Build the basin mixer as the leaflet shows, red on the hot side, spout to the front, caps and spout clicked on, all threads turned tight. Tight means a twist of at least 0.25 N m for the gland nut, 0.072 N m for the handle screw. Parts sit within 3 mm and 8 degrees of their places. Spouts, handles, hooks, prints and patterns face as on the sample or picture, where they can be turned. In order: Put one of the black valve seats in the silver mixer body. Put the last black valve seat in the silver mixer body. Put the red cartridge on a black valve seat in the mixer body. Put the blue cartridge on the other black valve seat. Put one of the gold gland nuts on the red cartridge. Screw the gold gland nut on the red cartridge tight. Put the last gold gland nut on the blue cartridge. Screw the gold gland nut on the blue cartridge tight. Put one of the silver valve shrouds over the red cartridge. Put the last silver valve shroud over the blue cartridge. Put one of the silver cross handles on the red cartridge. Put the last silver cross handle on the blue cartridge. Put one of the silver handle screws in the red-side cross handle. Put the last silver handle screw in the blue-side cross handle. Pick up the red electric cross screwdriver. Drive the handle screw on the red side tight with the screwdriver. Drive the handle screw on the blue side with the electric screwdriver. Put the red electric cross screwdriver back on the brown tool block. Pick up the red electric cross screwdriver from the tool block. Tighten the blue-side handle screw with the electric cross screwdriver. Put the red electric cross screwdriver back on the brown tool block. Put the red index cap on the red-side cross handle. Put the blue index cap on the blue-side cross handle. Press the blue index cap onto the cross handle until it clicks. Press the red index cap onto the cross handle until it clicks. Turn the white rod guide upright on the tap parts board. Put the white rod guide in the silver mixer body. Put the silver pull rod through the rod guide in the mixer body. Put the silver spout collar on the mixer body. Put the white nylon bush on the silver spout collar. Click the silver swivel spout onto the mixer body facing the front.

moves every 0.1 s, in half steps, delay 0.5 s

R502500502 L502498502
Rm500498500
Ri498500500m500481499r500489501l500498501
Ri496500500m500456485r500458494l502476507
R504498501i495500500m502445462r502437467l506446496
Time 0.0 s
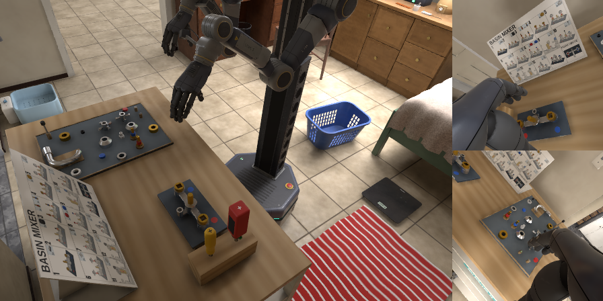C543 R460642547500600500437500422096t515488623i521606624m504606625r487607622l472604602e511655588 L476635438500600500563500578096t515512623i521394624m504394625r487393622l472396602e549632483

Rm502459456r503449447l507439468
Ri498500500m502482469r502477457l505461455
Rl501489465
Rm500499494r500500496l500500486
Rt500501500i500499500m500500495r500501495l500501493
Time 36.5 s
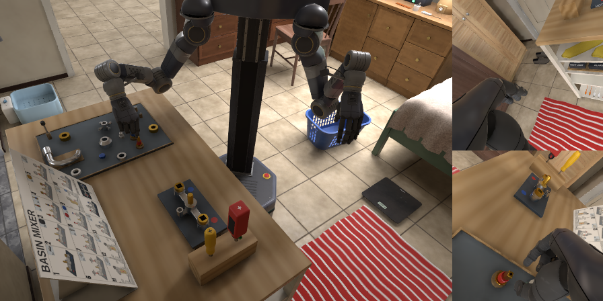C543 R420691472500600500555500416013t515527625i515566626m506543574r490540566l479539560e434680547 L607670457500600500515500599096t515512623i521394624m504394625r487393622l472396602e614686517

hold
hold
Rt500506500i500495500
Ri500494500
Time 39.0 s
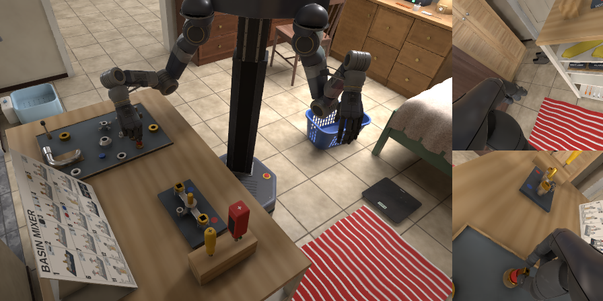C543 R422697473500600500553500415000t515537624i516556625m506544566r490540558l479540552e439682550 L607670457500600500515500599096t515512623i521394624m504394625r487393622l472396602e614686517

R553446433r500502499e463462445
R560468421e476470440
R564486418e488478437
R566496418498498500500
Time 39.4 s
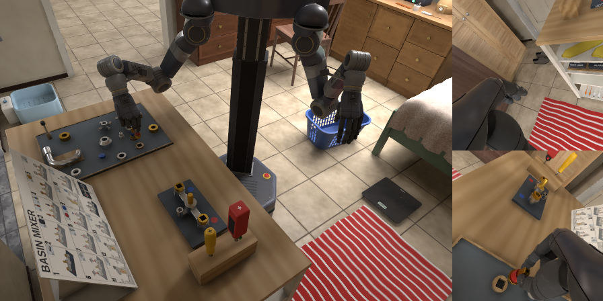C543 R424682470500600500553500415000t515537624i516556625m506545563r490541557l478541551e429676544 L607670457500600500515500599096t515512623i521394624m504394625r487393622l472396602e614686517

R565498416
R563498416
R563500416
R563500416500498500500
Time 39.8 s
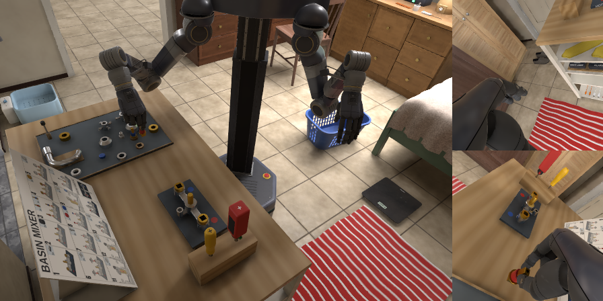C543 R435672455500600501554501416000t515537624i516556625m506545563r490543556l478542551e423669531 L607670457500600500515500599096t515512623i521394624m504394625r487393622l472396602e614686517

R566498418
R564500418e523466431
R563500416
R563500416
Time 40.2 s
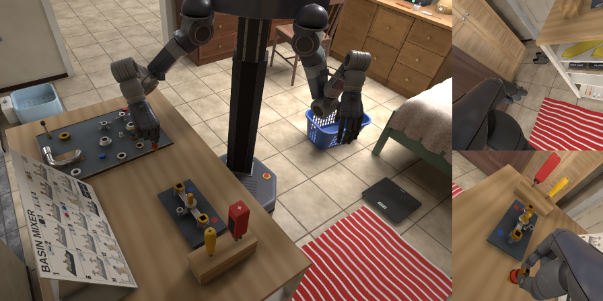C543 R449672436500600501555501416000t515537624i516556625m506545563r490543556l478542551e425664515 L607670457500600500515500599096t515512623i521394624m504394625r487393622l472396602e614686517

R563500416498498498500
R561500417
R561502417
R560510419
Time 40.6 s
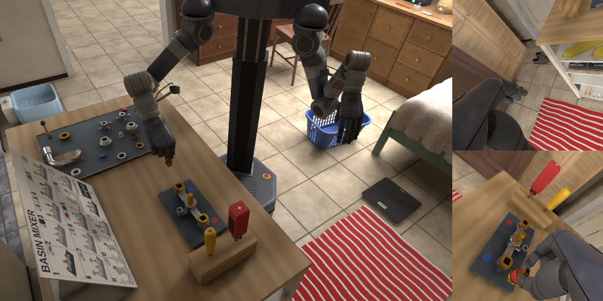C543 R463672417500600502556501417000t515537624i516556625m506545563r490543556l478542551e430657500 L607670457500600500515500599096t515512623i521394624m504394625r487393622l472396602e614686517

R557520424498498500500
R542534441
R528546461
R510546481
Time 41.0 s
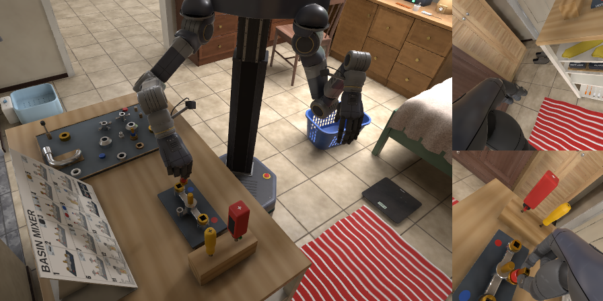C543 R477672398501600502556501417000t515537624i516556625m506545563r490543556l478542551e442648485 L607670457500600500515500599096t515512623i521394624m504394625r487393622l472396602e614686517

R501538496
R497522503
hold
hold
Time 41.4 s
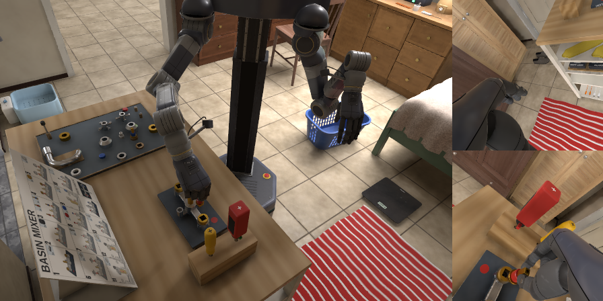C543 R488678383501600502557501418000t515537624i516556625m506545563r490543556l478542551e455642476 L607670457500600500515500599096t515512623i521394624m504394625r487393622l472396602e614686517

hold
R498498502
hold
R497500505496504499500
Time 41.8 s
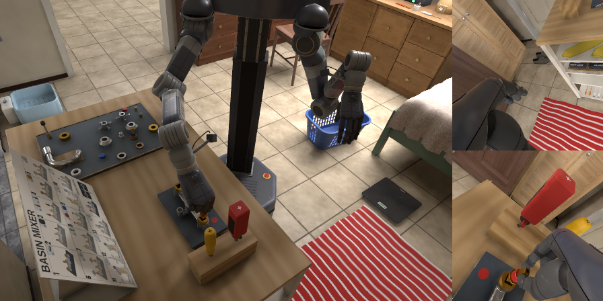C543 R489684382501600501557500418000t515537624i516556625m506545563r490543556l478542551e457644476 L607670457500600500515500599096t515512623i521394624m504394625r487393622l472396602e614686517

R495502507491508498500e477520515
R495504507493508497500
R497504505
R500506502
R501512504
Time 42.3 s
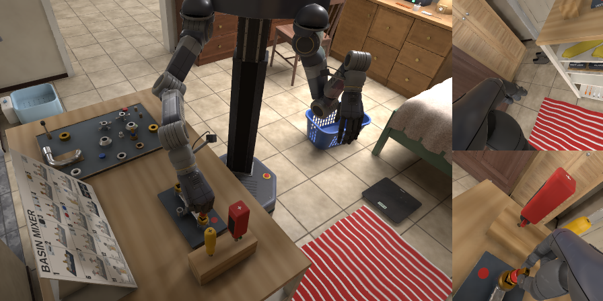C543 R489685381501600500556499417000t515537624i516556625m506545563r490543556l478542551e456645477 L607670457500600500515500599096t515512623i521394624m504394625r487393622l472396602e614686517

R501508504
hold
hold
R498510502t504526488i505474487m500500501r500500501
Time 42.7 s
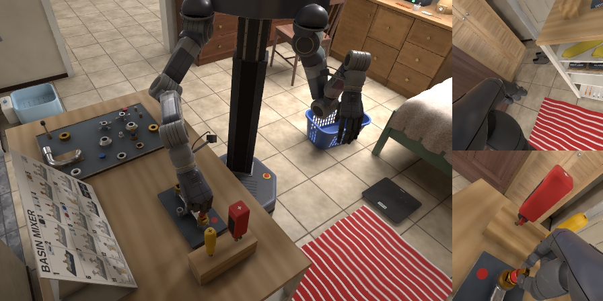C543 R489686382502600497553496415000t515537624i516556625m506545563r490543556l478542551e453648479 L607670457500600500515500599096t515512623i521394624m504394625r487393622l472396602e614686517

R498520502t506536481i508465479
R498524502t506536480i508464478
R499522504t506536481m500500499r500500499
hold
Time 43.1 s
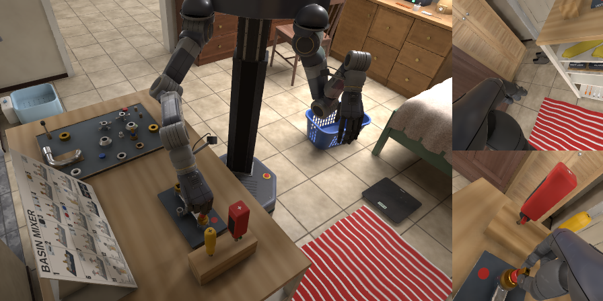C543 R489687382502600497553496415000t515537624i516556625m506545563r490543556l478542551e453648479 L607670457500600500515500599096t515512623i521394624m504394625r487393622l472396602e614686517

hold
R497504503
R497496503t505528487i506472485
Rt502510497i502490497
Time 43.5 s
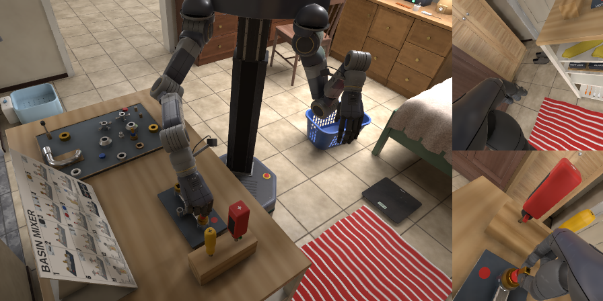C543 R489689382502600496553496415000t515538624i516556625m506545564r490543556l478542551e454649479 L607670457500600500515500599096t515512623i521394624m504394625r487393622l472396602e614686517

Rt500499500i500501500
R499496504t500498500i500502500
Rt499497499i499503499
R498498502t500496499i499503499
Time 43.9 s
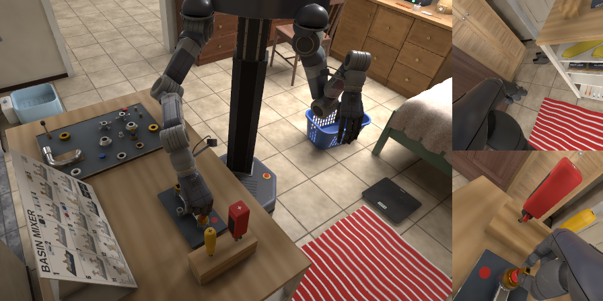C543 R489689382502600497553496415000t515538624i516556625m506545563r490543556l478542551e454649479 L607670457500600500515500599096t515512623i521394624m504394625r487393622l472396602e614686517

Rt500495500i499505499m500499505r500498504l500499504
Ri499504500m500499504r500499504l500499503
Rt500498501m500499507r500498507l501498506
Ri500500501l500499503
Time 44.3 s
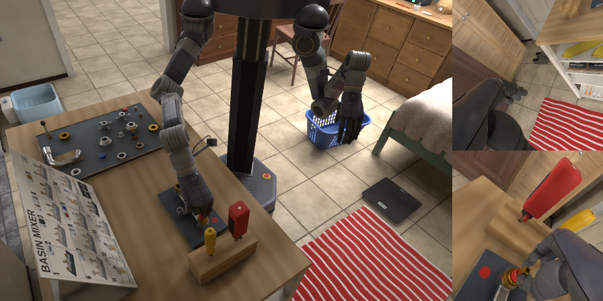C543 R489689382502600497553496415002t515535624i516559626m506545563r490543556l478542551e454649479 L607670457500600500515500599096t515512623i521394624m504394625r487393622l472396602e614686517

Rm500501504r500500504l500500503
Ri500499500m500501503r500500502l500500502
Rm500500502r500500502
R499496504m500500502
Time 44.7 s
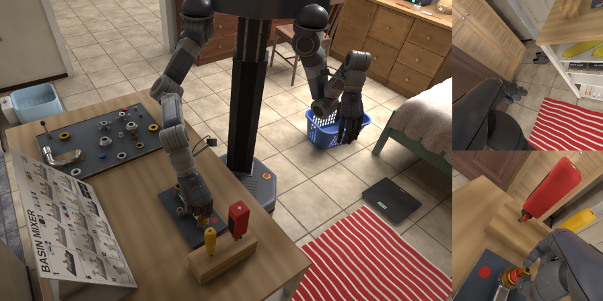C543 R489689382502600497553496415008t515530624i515564625m506544567r490541560l478540555e454649479 L607670457500600500515500599096t515512623i521394624m504394625r487393622l472396602e614686517

R499480504r500500501l501500501
R497462505m500500502
R489446517
R477440534t500496500i500503500
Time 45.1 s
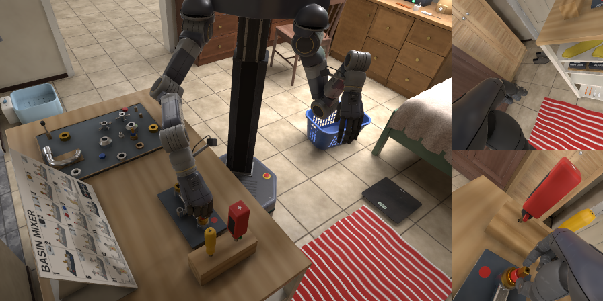C543 R489689382502600497553496415008t515530624i515563626m507544572r490541565l478540558e454649479 L607670457500600500515500599096t515512623i521394624m504394625r487393622l472396602e614686517

R457450557
R441466575502498500500t500497500i500503500e436520545
R433484585
R431494587
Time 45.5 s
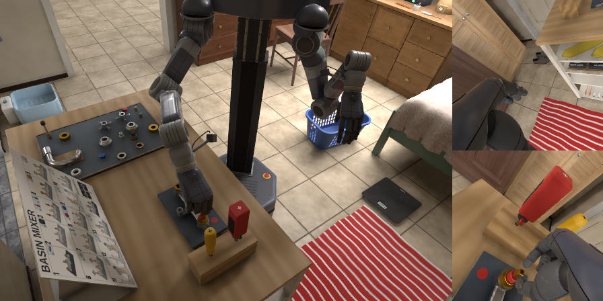C543 R488682383502600497553496416008t515530624i515563625m507544574r490541566l479540559e452647479 L607670457500600500515500599096t515512623i521394624m504394625r487393622l472396602e614686517

R434500589
R434500589
R434500589502498502500
R432500589e466524567
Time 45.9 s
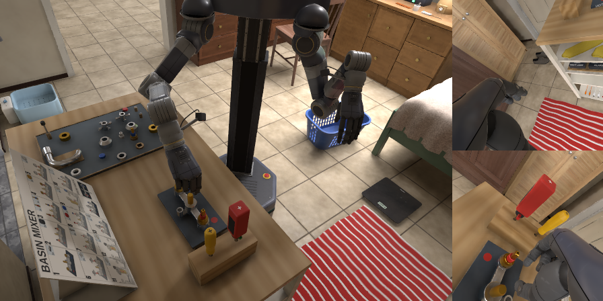C543 R479674395502600497554496416013t515527624i515566625m507544574r490541566l479540559e442650485 L607670457500600500515500599096t515512623i521394624m504394625r487393622l472396602e614686517

R432500589e469522571
R434500589
R433500587504498499500
R433500587
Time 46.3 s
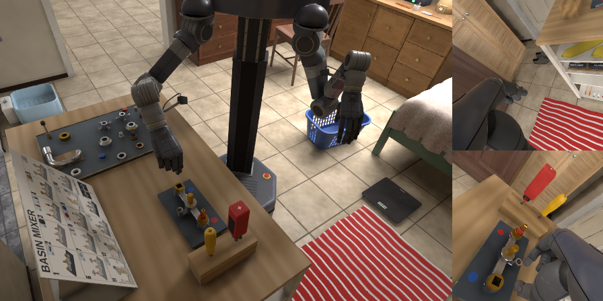C543 R462674416501600497554497416013t515527624i515567625m507544574r490541566l479540559e430661504 L607670457500600500515500599096t515512623i521394624m504394625r487393622l472396602e614686517

R433500587502498502500
R434500589
R434500589
R432500589e498508562
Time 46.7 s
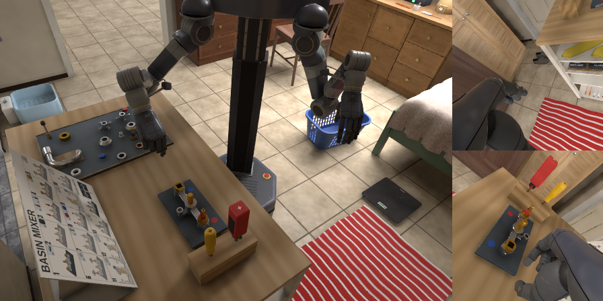C543 R448674435501600498554497416013t515527624i515567625m507544574r490541566l479540559e425667520 L607670457500600500515500599096t515512623i521394624m504394625r487393622l472396602e614686517

R433502587e494502563
R433504587502498502500e489492568
R435510586e496494566
R438520582e509502557
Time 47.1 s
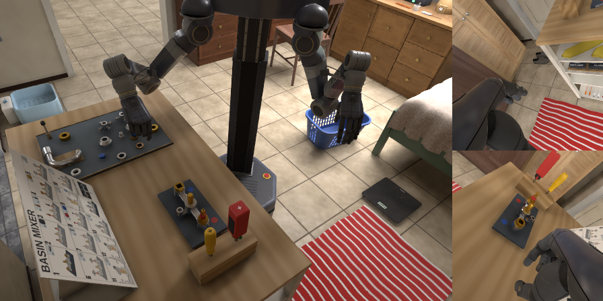C543 R433674454500600498555498416013t515527624i515567625m507544574r490541566l479540559e425671534 L607670457500600500515500599096t515512623i521394624m504394625r487393622l472396602e614686517

R451540566502500500500
R466556549
R481556527
R494548510
